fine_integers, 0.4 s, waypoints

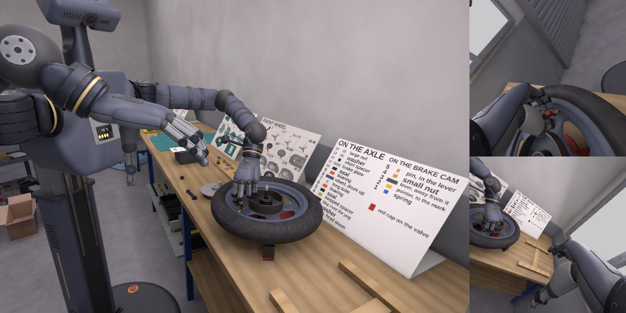R 470 -241 367, 21 15 -97, 79 55 26, 96, tips 15 -11 124, 21 103 125, 4 105 126, -13 105 122, -28 103 103. L 492 117 123, 0 0 -100, -2 100 0, 18, tips 15 -30 124, 24 -63 125, 6 -63 125, -10 -41 65, -21 -39 59. Base. Camera 694 -568 523, -29 89 -34, 95 32 2
46969,-24087,36706,13847,26609,3466,9600,1520,-1056,12355,2091,10303,12513,374,10480,12557,-1276,10502,12170,-2764,10315,10292,49248,11691,12287,304,-31412,-52,1780,1507,-3040,12424,2402,-6318,12506,610,-6321,12517,-1003,-4062,6549,-2129,-3946,5921,0,0,0

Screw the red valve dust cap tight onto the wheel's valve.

46970,-24086,36707,13847,26610,3466,9600,1517,-1092,12318,2094,10455,12496,446,10481,12563,-1280,10577,12169,-2744,10278,10311,49407,11616,12266,304,-31412,-53,1060,1507,-3440,12424,2402,-5968,12506,610,-5871,12517,-1007,-4065,6525,-2171,-3947,5851,-2,-6,0
